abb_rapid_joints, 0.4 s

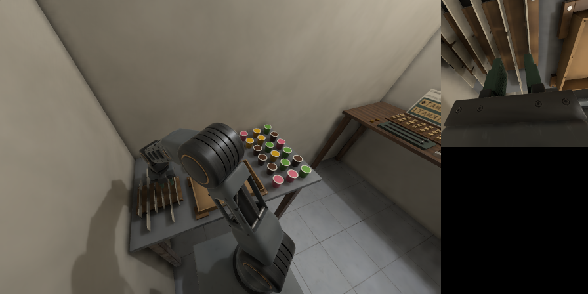R joints -34 27 101 0 52 33, 443 256 89, 0 -1 -100, 2 -100 1, 30. Torso joints 430. Camera 18 141 662, 68 -22 -70, -31 -95 0
MoveAbsJ [-33.9,27.1,101.1,-0.4,52.2,32.8], vmax, fine, tool0;
g_MoveTo 30.2;
Set_torso [430.4];

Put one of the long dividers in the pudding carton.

MoveAbsJ [-34.2,27.7,100.6,-0.2,51.8,32.9], vmax, fine, tool0;
